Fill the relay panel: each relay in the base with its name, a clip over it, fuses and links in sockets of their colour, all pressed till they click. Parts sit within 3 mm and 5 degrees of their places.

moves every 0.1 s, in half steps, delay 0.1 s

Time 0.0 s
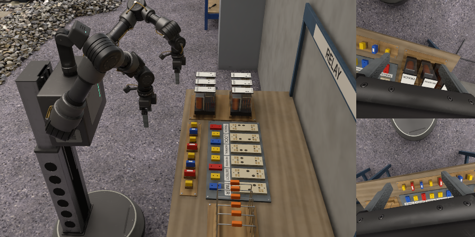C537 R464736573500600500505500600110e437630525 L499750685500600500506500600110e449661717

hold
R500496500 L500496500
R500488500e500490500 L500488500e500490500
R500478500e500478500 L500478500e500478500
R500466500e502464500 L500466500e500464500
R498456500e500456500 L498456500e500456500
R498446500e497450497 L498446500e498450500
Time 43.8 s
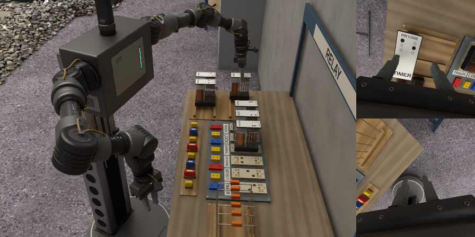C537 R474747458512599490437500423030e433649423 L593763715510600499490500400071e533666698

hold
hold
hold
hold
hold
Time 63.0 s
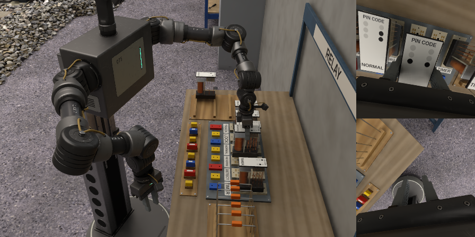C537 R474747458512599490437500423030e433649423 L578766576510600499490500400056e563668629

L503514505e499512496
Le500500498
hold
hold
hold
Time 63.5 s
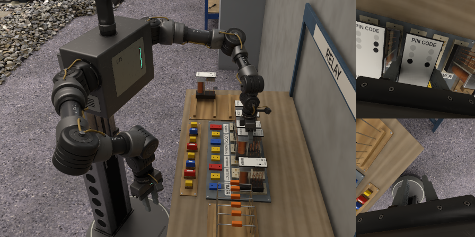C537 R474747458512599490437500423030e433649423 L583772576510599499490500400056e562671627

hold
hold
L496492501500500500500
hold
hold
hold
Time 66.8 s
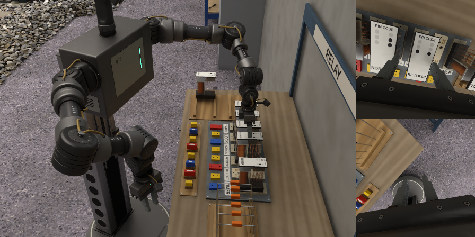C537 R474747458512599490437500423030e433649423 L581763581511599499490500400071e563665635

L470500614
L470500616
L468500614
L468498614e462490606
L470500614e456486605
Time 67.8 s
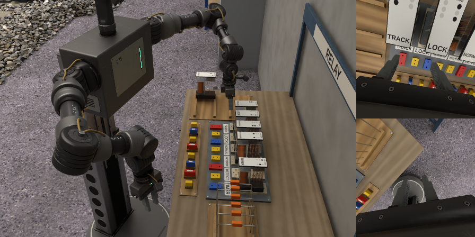C537 R474747458512599490437500423030e433649423 L566762636510599499491500400071e544662687

L470500614
L470500614
L468502616
L470500616
L470500616
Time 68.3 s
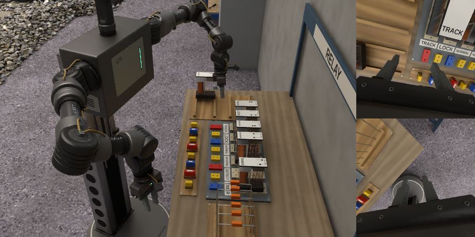C537 R474747458512599490437500423030e433649423 L558763664510599499490500400071e522660708

L471500612
L470502614e416492539
L470500614e417492533
L470502614e426494527
L470502614e436492521
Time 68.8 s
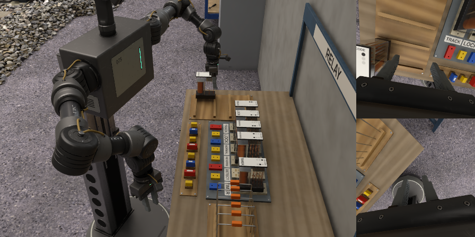C537 R474747458512599490437500423030e433649423 L550763693510599499490500400071e500657719

L471504612e447494515
L472502608e454494512
L478504591
L480506571
L488504543
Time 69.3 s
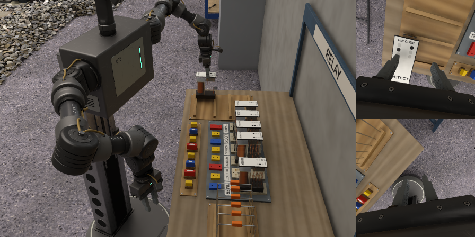C537 R474747458512599490437500423030e433649423 L544763717510599499490500400071e488656722

L496502520
hold
hold
hold
hold
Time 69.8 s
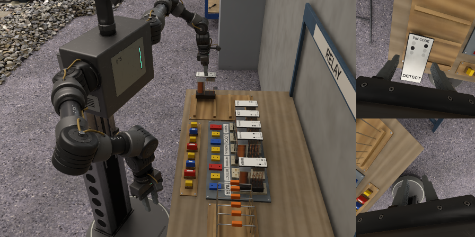C537 R474747458512599490437500423030e433649423 L541764725510599499490500400071e487655723

hold
hold
L500500498
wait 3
L500528500
L500556500
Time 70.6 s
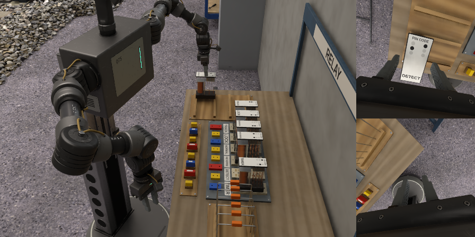C537 R474747458512599490437500423030e433649423 L542764724510599499490500400071e487655723

L500568500
L500560500
L500536500502502500500
hold
L498500500500500500500
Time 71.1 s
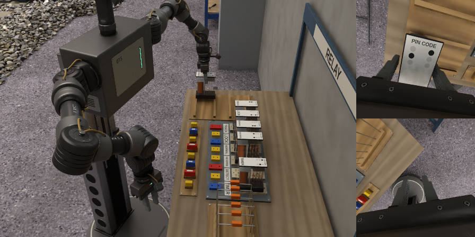C537 R474747458512599490437500423030e433649423 L542777725510600499490500401071e496659720

hold
hold
hold
L500500500500500500474
hold
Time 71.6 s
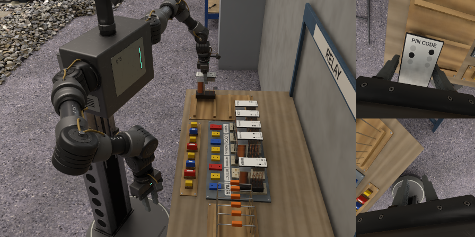C537 R474747458512599490437500423030e433649423 L541777725510600499490500400071e496659720

hold
hold
hold
hold
L500486500
L500460498
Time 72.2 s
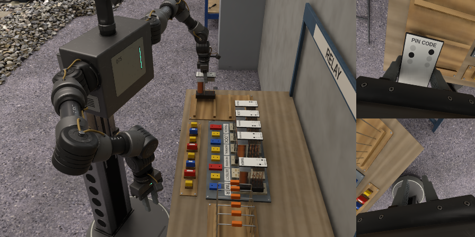C537 R474747458512599490437500423030e433649423 L541777725510600499490500400056e496659720

L502438482
L497430456
L495434423
L494454396e485496503
L496476380e509506498
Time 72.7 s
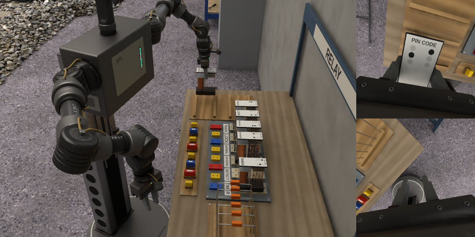C537 R474747458512599490437500423030e433649423 L541766718510600500490501400056e489655722

L497492374e530510492
L497494374e546508488
L495494376e557510482
L493492374e569512476
L491494373
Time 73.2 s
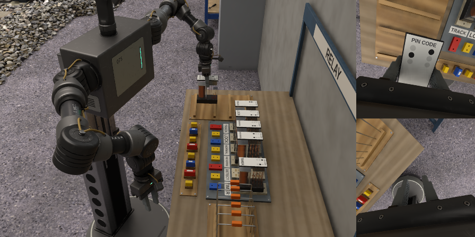C537 R474747458512599490437500423030e433649423 L541764688510600500490501400056e497657720

L493494374
L495494376
L495494376
L493494375
L493494374e617520397
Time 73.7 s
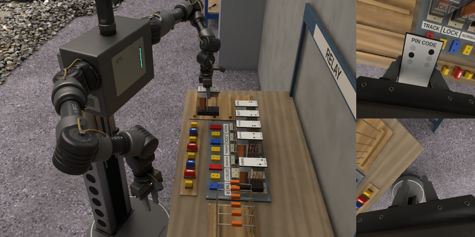C537 R474747458512599490437500423030e433649423 L540764658510599500490501400056e521660708

L495492374e614516382
L495492374e609512369
L494492378e594510361
L495494376
L494494378
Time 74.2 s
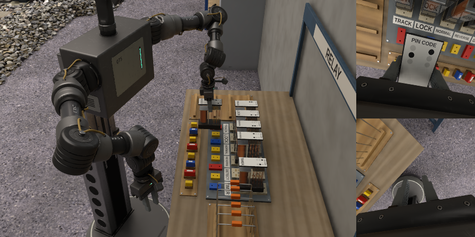C537 R474747458512599490437500423030e433649423 L540764627510600499490500400056e549665679

L495494374
L497492376
L499494377
L501494377e514496364
L503494376498502500500e504494370
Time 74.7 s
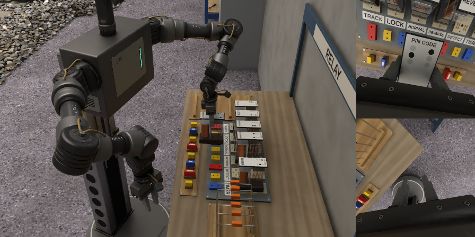C537 R474747458512599490437500423030e433649423 L540764597510600500490500400056e562668643

L509492375e497494383
L519492379e491496395
L534492385e488494407
L555492402e489490430
L582492424
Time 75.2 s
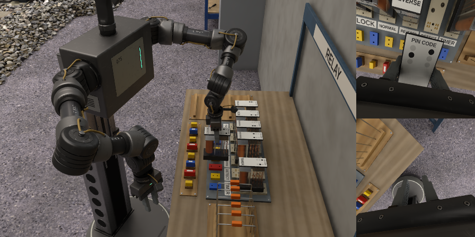C537 R474747458512599490437500423030e433649423 L544764567509600499490500401056e562667615

L604492449
L616494468
L617500481
L609510488
L584522492
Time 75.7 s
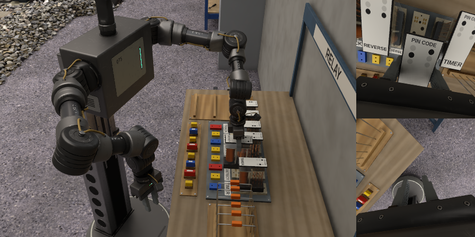C537 R474747458512599490437500423030e433649423 L568764554509600499489500401056e561666608

L550532497
L520528502
L505514505
hold
hold
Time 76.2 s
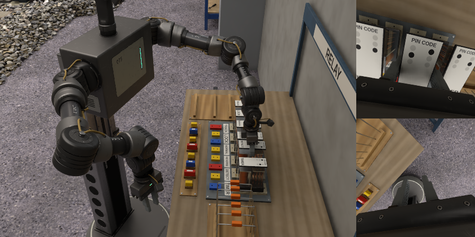C537 R474747458512599490437500423030e433649423 L580771553510600499489500401056e559671605

hold
hold
hold
L498492502
hold
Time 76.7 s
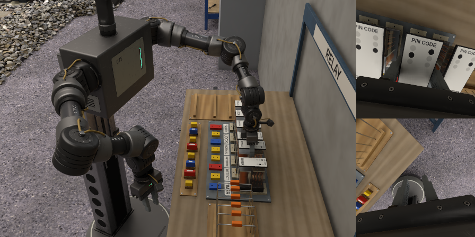C537 R474747458512599490437500423030e433649423 L580772553510600499489500401056e559671605

hold
hold
L498502500502498500500
L498514500
L498526500
L498530500
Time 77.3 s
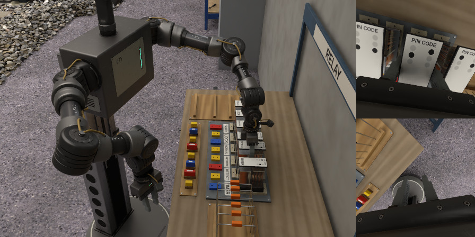C537 R474747458512599490437500423030e433649423 L580772554509600499490500400056e559672604

L497534503500500498500
L498532502
L497538503
L500536502
L500524502
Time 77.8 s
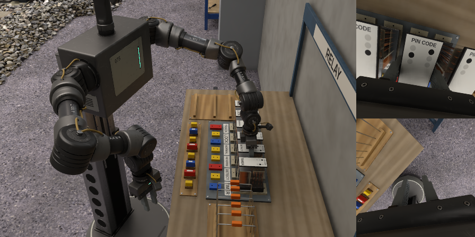C537 R473747458512599490437500423030e433649423 L580777553510599499490500400056e557675602

L500512502
L500500502e503494503
L500492502e504490501
L500490502e502490498
Le500494498
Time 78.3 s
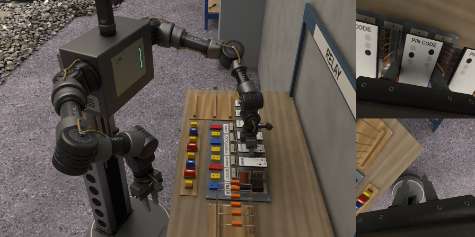C537 R474747458512599490437500423030e433649423 L580777553511599499490500400056e558674603

hold
hold
hold
L500494500500500500515
hold
hold
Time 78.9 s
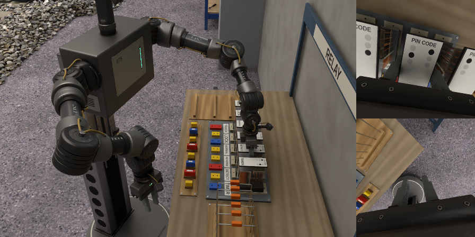C537 R474747458512599490437500423030e433648423 L580777553510599499490500400056e558674603

hold
hold
hold
L500490502
L498466502
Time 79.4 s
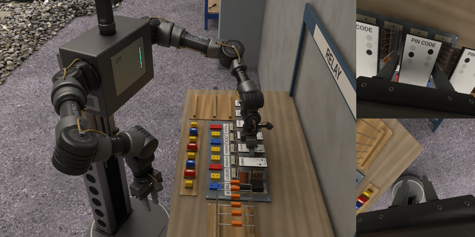C537 R474747458512599490437500423030e433648423 L580776553511599499490500400071e558674603

L498436502
L497412505
L489406520e518432537
L476414542e519432553
L461432565e518448574
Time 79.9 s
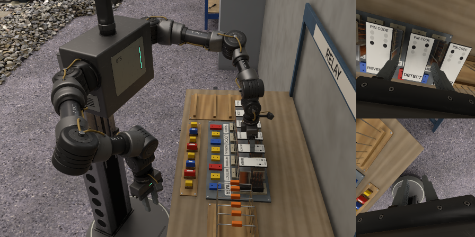C537 R474747458512599490437500423030e433649423 L579761555511599499490500400071e561663608

L451448581
L446466595
L443476598
L444486596
L445492590
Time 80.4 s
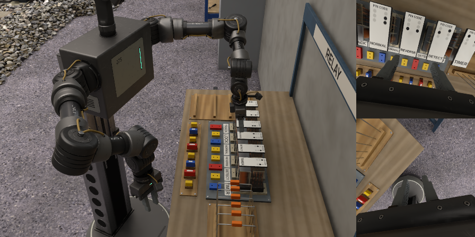C537 R474747458512599490437500423030e432649423 L568749574511599499490500400071e564654629

L454496576
L464500560
L479500538e496496528
L490500518e498492516
L497500503
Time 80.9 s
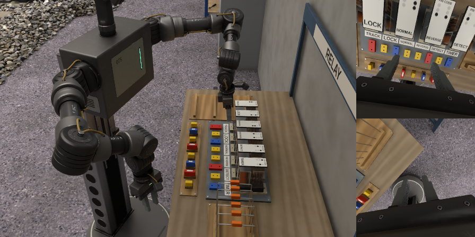C537 R474747458512599490437500423030e432649423 L558747591511599499491500400071e563654644

hold
hold
hold
hold
hold
